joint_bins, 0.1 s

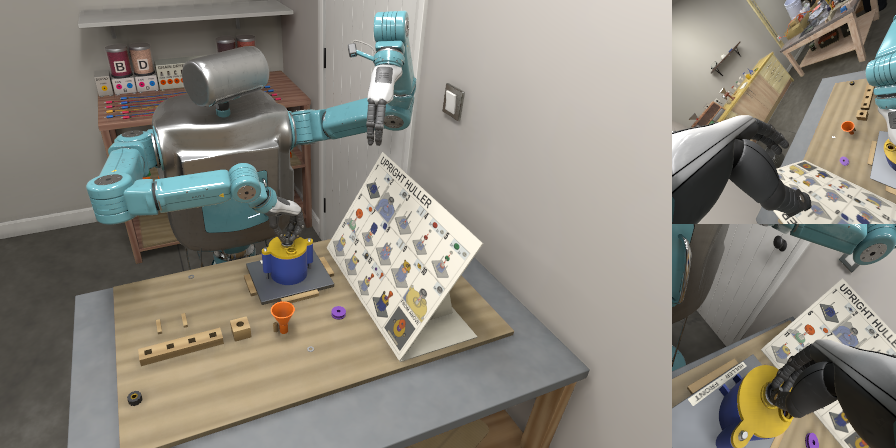R joints 109 17 -88 100 108 -57 -19, 421 73 148, 0 0 -100, -17 98 0, 3, tips 15 39 123, 23 56 124, 6 57 124. L joints 126 41 -50 77 89 -110 11, 520 262 449, 0 1 -100, -86 50 0, 68, tips 15 -5 124, 23 -88 126, 7 -88 125. Torso joints 202. Base. Camera 1429 -210 881, -77 32 -55, 38 93 1

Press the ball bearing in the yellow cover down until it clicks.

128 128 128 128 128 128 128 19 128 128 128 128 128 128 128 128 128 128 128 128 128 128 128 128 181 128 128 128 128 128 128 128 128 128 128 128 128 128
